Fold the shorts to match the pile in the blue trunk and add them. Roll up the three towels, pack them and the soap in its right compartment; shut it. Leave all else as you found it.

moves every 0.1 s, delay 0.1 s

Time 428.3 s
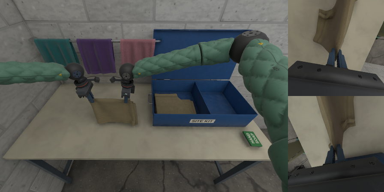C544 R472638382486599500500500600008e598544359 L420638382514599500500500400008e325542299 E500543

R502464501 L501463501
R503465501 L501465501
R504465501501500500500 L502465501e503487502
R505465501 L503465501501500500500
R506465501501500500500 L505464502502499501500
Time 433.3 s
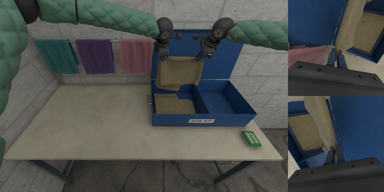C544 R580591424487589544506457590008e670534303 L528591424512589544506544410008e407510353 E500543

R499503504 L498504504502500500500
hold
hold
hold
hold
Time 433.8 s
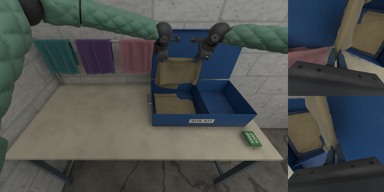C544 R580594427487588547506454588008e669534305 L528594428512588547506546412008e408511353 E500543

hold
L499500500
hold
hold
R499498498
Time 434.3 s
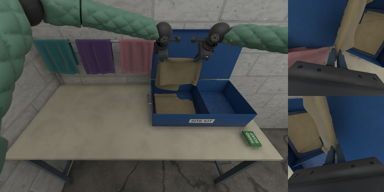C544 R580594428487588547506454589008e669534305 L528594428512588546506546411008e408512353 E500543

hold
hold
hold
hold
hold
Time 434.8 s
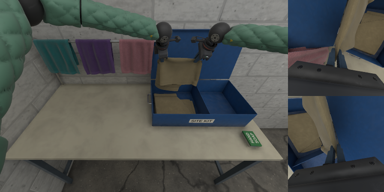C544 R580594428487588547506454588008e669534305 L528594428512588547506546411008e408512354 E500543

hold
hold
hold
hold
hold
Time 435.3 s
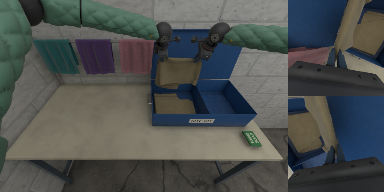C544 R580594428487588547506454588008e669534305 L528594428512588547506546411008e408512353 E500543

hold
hold
hold
hold
hold
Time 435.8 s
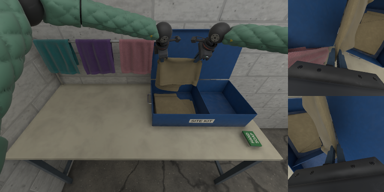C544 R580594428487588547506454588008e669534305 L528594428512588547506546411008e408512353 E500543

hold
hold
hold
hold
hold
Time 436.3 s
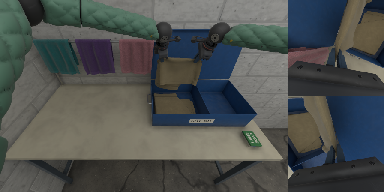C544 R580594428487588547506454588008e669534305 L528594428512588547506546411008e408512353 E500543

hold
hold
hold
hold
hold
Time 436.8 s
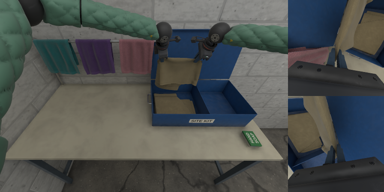C544 R580594428487588547506454588008e669534305 L528594428512588547506546411008e408512353 E500543

hold
hold
hold
hold
hold
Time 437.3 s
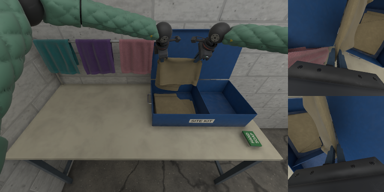C544 R580594428487588547506454588008e669534305 L528594428512588547506546411008e408512353 E500543

hold
hold
hold
hold
hold
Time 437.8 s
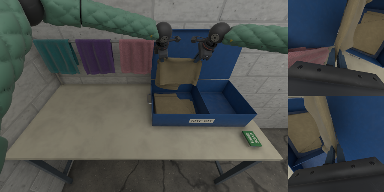C544 R580594428487588547506454588008e669534305 L528594428512588547506546411008e408512353 E500543

hold
hold
hold
R499503504501500500500 L498505504
R499509510 L498510510501500500500
